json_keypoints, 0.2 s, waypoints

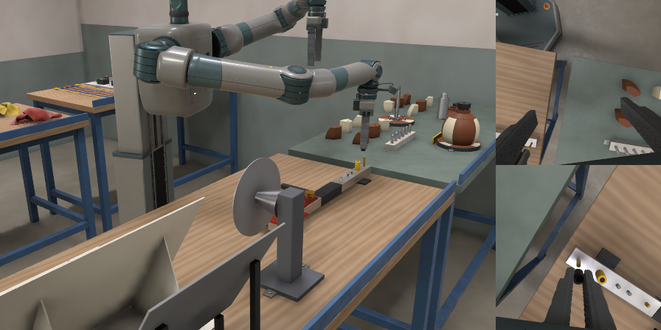R 678 141 117, 0 -1 -100, 10 -99 1, 15. L 447 377 370, 0 0 -100, 0 100 0, 128. Base. Camera 830 -1605 648, -30 89 -33, 95 31 -1
{"right": {"points": [678.6, 141.9, 237.4, 676.7, 158.3, 117.3, 680.2, 123.9, 117.5]}, "left": {"points": [447.0, 377.3, 489.8, 446.7, 451.3, 369.7, 446.7, 303.3, 369.8]}, "base": [0.0, 0.0, 0.000]}

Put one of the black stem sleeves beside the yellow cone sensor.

{"right": {"points": [682.7, 142.5, 228.7, 681.4, 151.7, 108.6, 683.5, 131.8, 108.8]}, "left": {"points": [446.9, 377.4, 489.7, 446.6, 451.4, 369.7, 446.7, 303.4, 369.8]}, "base": [0.0, -0.2, 0.000]}
